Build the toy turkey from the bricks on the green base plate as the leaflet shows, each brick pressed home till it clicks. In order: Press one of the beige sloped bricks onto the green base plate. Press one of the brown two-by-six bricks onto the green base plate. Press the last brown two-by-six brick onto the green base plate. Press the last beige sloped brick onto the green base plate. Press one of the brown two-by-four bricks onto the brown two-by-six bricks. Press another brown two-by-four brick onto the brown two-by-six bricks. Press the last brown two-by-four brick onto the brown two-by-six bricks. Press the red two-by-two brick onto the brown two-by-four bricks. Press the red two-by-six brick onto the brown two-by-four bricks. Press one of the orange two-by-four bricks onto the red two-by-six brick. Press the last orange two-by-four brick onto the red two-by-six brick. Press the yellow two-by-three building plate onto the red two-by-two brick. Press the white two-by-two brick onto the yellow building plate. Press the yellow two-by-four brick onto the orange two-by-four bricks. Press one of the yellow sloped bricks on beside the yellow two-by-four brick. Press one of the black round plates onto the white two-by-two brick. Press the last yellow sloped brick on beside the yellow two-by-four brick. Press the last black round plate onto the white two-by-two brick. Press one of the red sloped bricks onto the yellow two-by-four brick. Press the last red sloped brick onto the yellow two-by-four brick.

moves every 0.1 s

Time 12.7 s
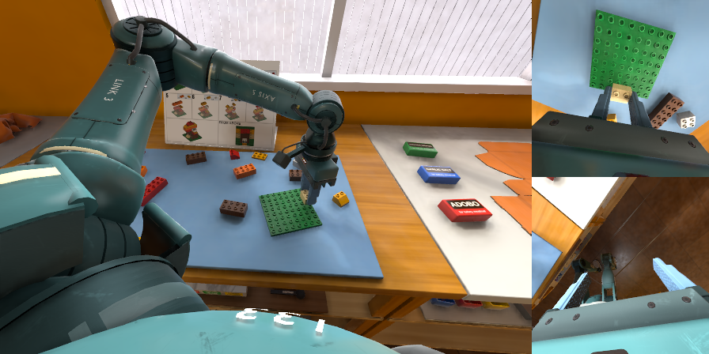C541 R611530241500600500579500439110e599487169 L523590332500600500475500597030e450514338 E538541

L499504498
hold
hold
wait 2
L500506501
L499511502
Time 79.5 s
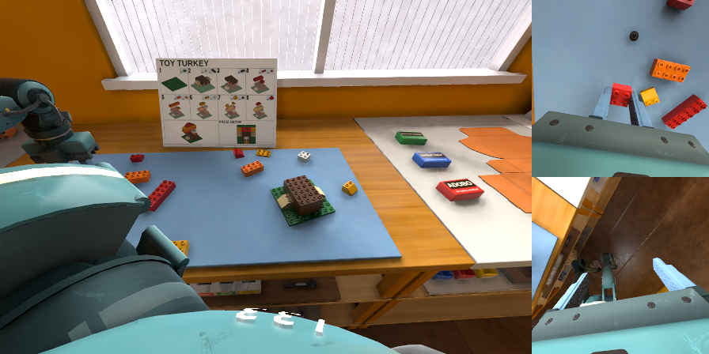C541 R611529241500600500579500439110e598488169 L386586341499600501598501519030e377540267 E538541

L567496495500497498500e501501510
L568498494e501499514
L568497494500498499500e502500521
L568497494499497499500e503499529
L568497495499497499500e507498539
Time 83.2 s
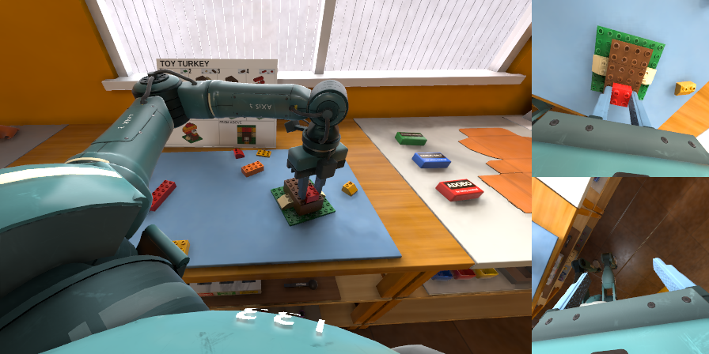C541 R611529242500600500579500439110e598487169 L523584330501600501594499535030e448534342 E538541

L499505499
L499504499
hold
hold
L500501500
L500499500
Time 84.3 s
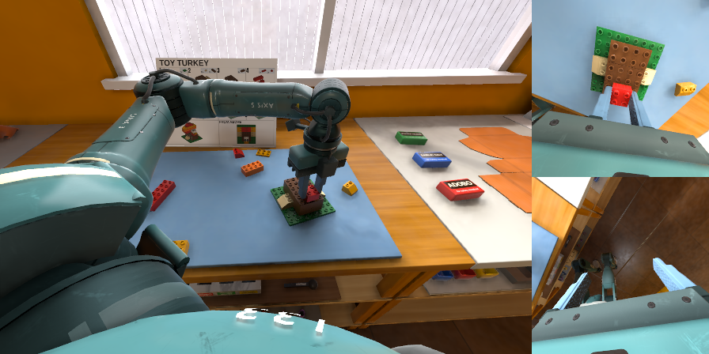C541 R611528241500600500579500439110e598487169 L523584330500600501594500535030e449534342 E538541

hold
hold
L501501499
L500501498
L498502499
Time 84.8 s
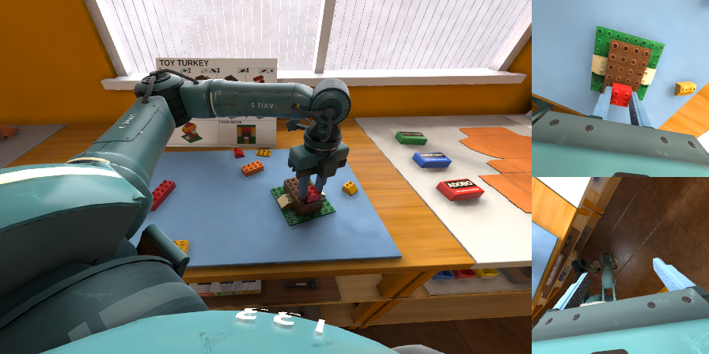C541 R611529241500600500579500439110e598487169 L523584330500600501594500535030e449534342 E538541

L498508500
L500512501
L500512501
L500509501
L500505501
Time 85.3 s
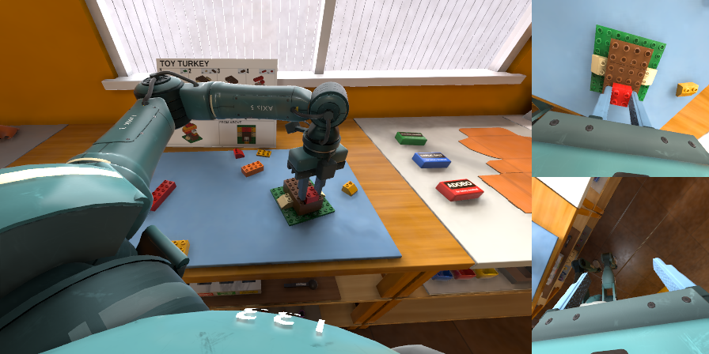C541 R611529242500600500579500439110e598487169 L523585330500600501594500535030e449534342 E538541

L500501501
hold
L500500501
hold
hold
L500500500500500500518
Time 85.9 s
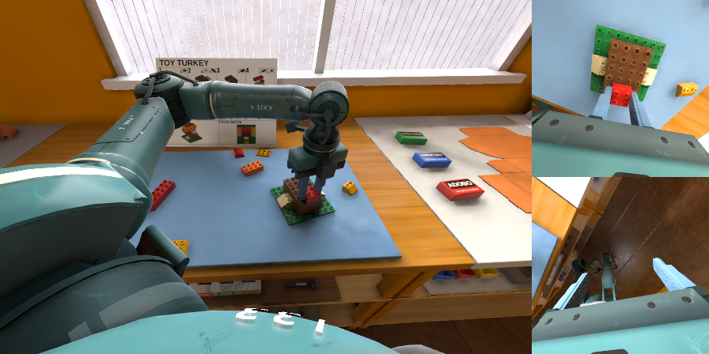C541 R611528241500600500579500439110e598487169 L523585330500600500594500535030e448534342 E538541

L500499500
L500489500
L499479500
L491480501
L480487502
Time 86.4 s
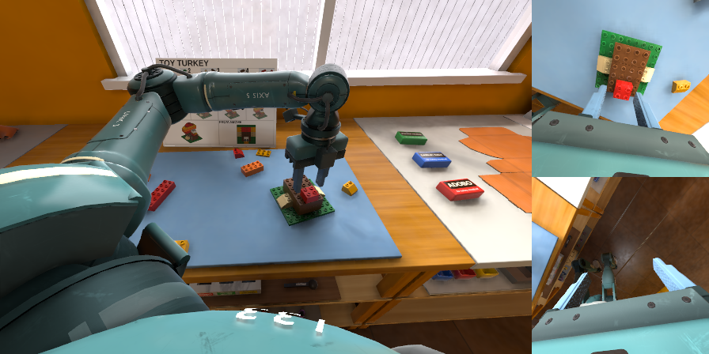C541 R611529241500600500579500439110e598487169 L520578330500600501594500535048e447532341 E538541

L461495504500504500500
L445499506500508500500
L437502507499511500500
L435503507499513500500
L434504507500514501500
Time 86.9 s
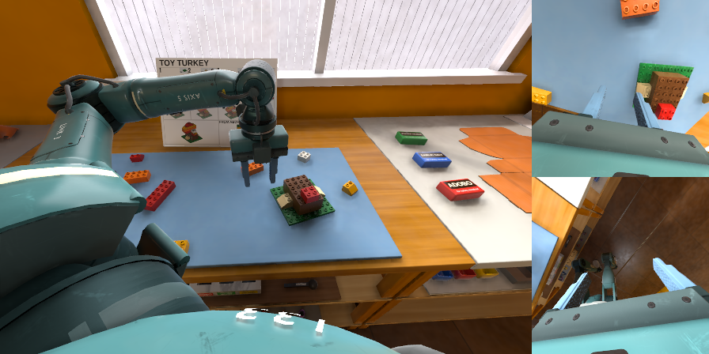C541 R611529241500600500579500439110e598487169 L489578333501600500598499517048e418534333 E538541

L434504507500514501500
L435504507500514501500
L434504507500514501500
L434504508500514500500e456506446
Re500501500 L434503508500514500500e465509445
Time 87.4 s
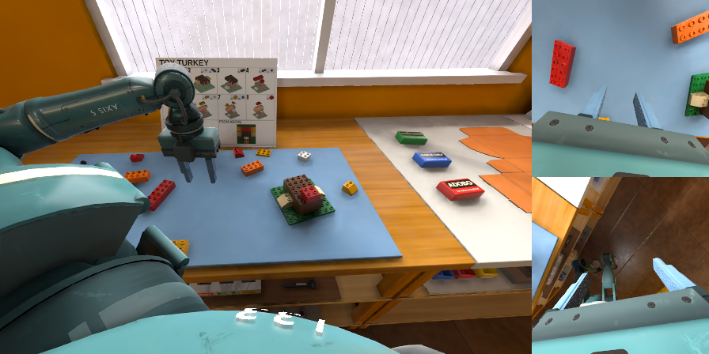C541 R611528241500600500579500439110e598487169 L458579337501600500600499494048e389537307 E538541

L435504507500513501500e473509448
L437506507500512501500e480507453
L446510506500509501500e487504462
L458514505500505501500e492503472
L476516503
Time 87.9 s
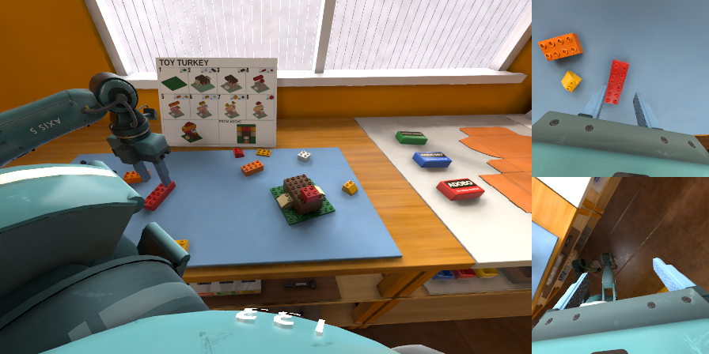C541 R611528241500600500579500439110e598487169 L426585340500600500597500476048e379541283 E538541

L491515501
L499509501
hold
hold
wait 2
L500509499500501500500
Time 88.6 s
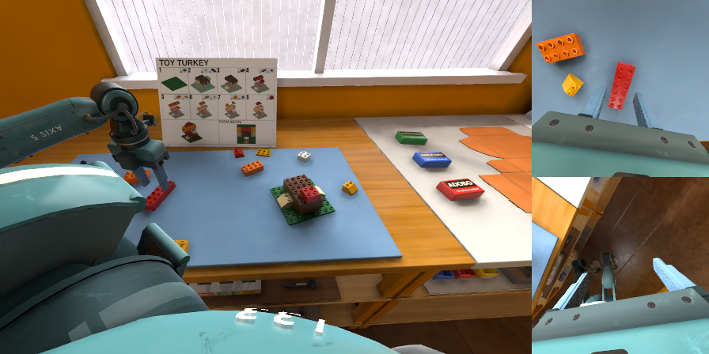C541 R611528241500600500579500439110e598487169 L425588341500600500597500476048e379541282 E538541

L500517498500502500500
L499517498500502500500
L499512499
L500508500
L501505500
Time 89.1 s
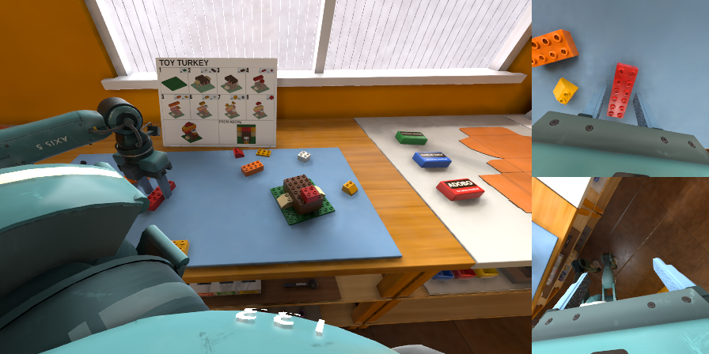C541 R611528241500600500579500439110e598487169 L425595340500600500596500474048e379540281 E538541

hold
hold
hold
L500500501500500500460
L500500500500500500460
L500500500500500500460
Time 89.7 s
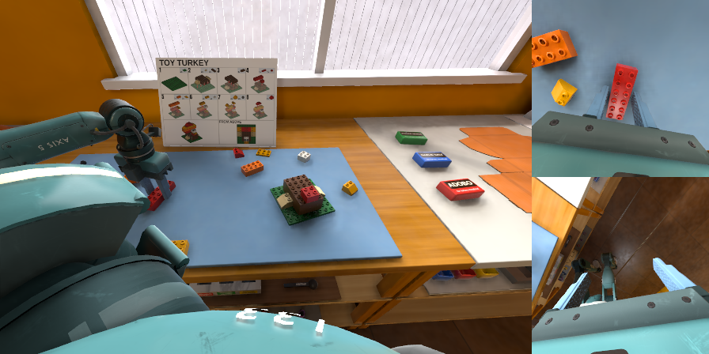C541 R611528241500600500579500439110e598487169 L425596340500600500596500474036e379540281 E538541

L499500500500500500464
hold
L500500500
L500494500
L500483500e500504500
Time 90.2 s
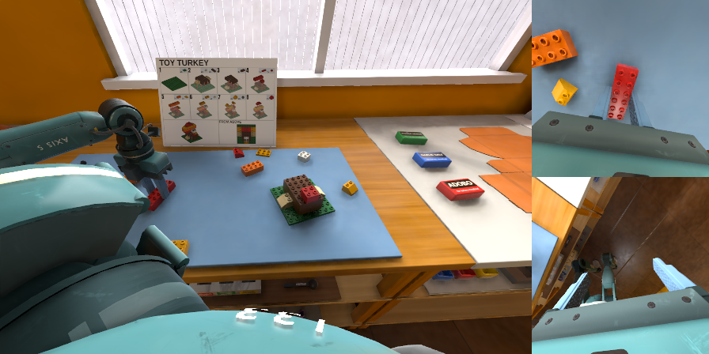C541 R611528241500600500579500439110e598487169 L425595340500600500596500474030e379540281 E538541

L504476500
L510476500
L524480501500503500500
L542485502500509500500
L555491503500515500500
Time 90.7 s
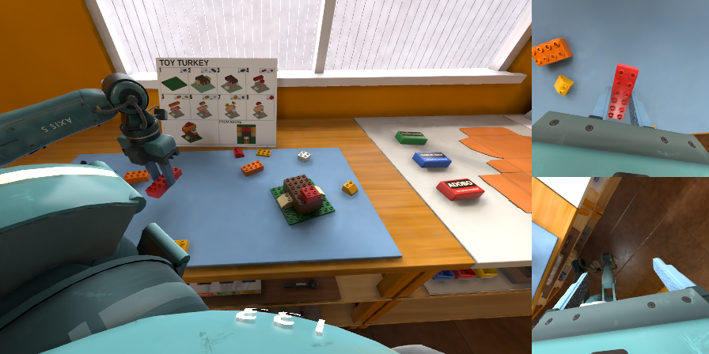C541 R611528241500600500579500439110e598487169 L432584341500600501596500471030e381540289 E538541

L561495503500519500500
L562496503499521499500
L562496503499522499500
L563496503500522499500
L563496503501522499500e546494546
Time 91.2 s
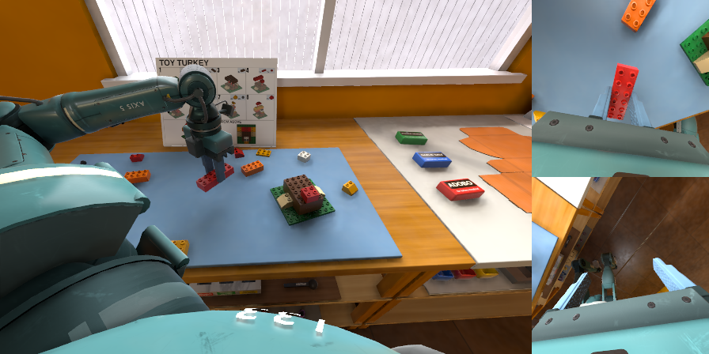C541 R611528241500600500579500439110e598487169 L468581342500600500576500435030e398537318 E538541

L563496503500522499500e549491541
L562496503500522500500
L562497503500521500500
L562497503500521499500
L556498503500517499500
